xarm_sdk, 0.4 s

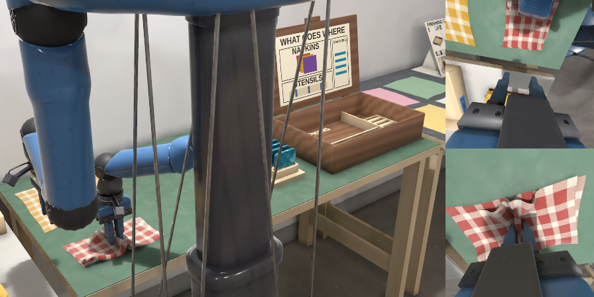R 426 2 814, 0 0 -100, -1 -100 0, 17. L 427 164 953, 0 0 -100, -100 0 0, 44. Base. Camera -783 507 1678, 73 -53 -42, -59 -81 -1
right.set_servo_cartesian([425.7, 2.4, 813.7, -179.8, -0.1, -0.4])
right.set_gripper_position(150)
left.set_servo_cartesian([426.9, 163.8, 952.8, -179.9, -0.2, -90.2])
left.set_gripper_position(399)
base.move(0.0, 0.0, 0.0)

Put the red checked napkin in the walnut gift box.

right.set_servo_cartesian([424.9, -1.6, 812.3, -179.8, -0.1, -0.4])
right.set_gripper_position(70)
left.set_servo_cartesian([427.1, 163.7, 952.7, -179.9, -0.2, -90.2])
base.move(0.0, 0.1, 0.0)
